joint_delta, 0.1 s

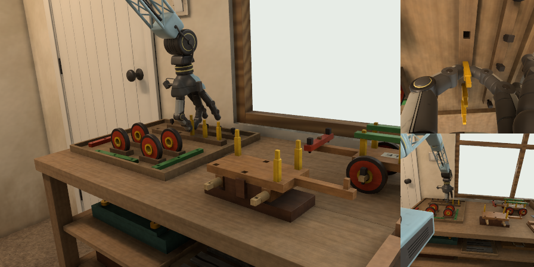R joints -10 59 -5 79 8 37 -7, 872 102 882, 9 1 -100, 98 16 9, 5, tips 0 -17 175, 30 104 172, 0 12 177, -30 104 172. Torso joints 603. Camera 123 -890 1181, 60 76 -26, 77 -63 -6

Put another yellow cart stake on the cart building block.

R500479499506498516501495t500525487i500495503m500462476r500495503
